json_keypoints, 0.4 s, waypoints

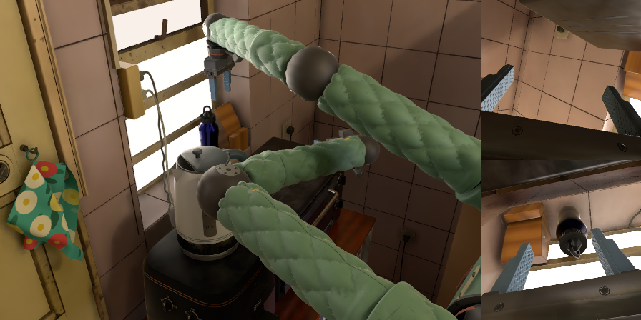R 1018 -342 273, 0 0 -100, -15 99 0, 72. L 673 -492 132, 72 -60 -34, 64 77 0, 110. Camera 109 688 800, 55 -67 -50, -79 -62 -3
{"right": {"points": [1018.5, -341.5, 392.9, 1025.0, -387.2, 273.0, 1011.3, -296.1, 272.9]}, "left": {"points": [586.4, -419.2, 173.3, 714.5, -441.9, 132.1, 631.0, -541.5, 132.3]}}

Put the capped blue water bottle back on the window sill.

{"right": {"points": [1016.7, -338.9, 395.1, 1023.3, -384.8, 275.2, 1009.5, -293.7, 275.0]}, "left": {"points": [585.3, -418.3, 174.3, 713.4, -440.9, 133.3, 629.9, -540.6, 133.4]}}
